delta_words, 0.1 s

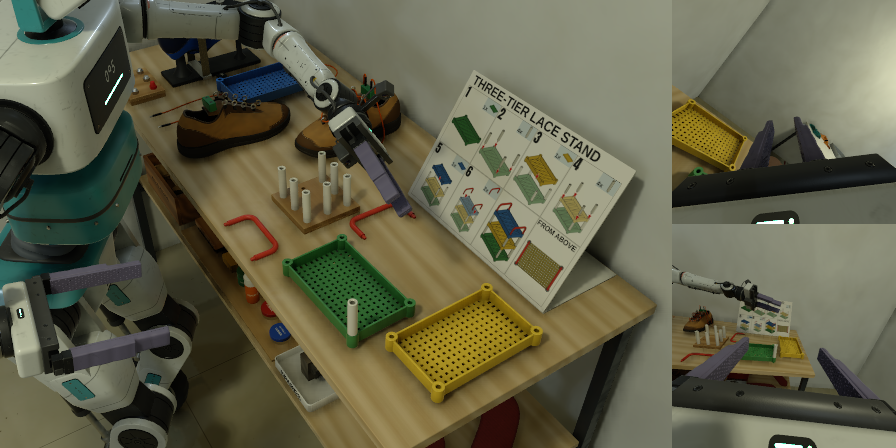R -260 694 670, 88 16 44, 45 -1 -89, 128. L 88 699 889, 37 17 -91, -46 -82 -33, 38. Camera 979, -1 64 77, 100 1 0

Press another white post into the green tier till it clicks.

R right 0 tipaway 0 L right 3 down 35 away 27 tipaway 14 cw 5 tipright 16
